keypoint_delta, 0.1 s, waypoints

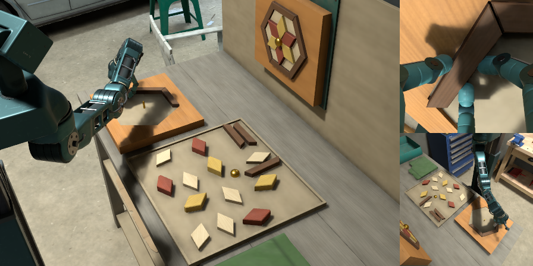R -359 1049 1582, -4 100 2, 84 4 -54, 29, tips 0 -25 152, 19 11 151, -19 11 151. Base. Camera 1098, -4 62 78, 100 6 0

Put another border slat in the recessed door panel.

R497499502514501493488499508t500508497i500495499m500495499 B500500500
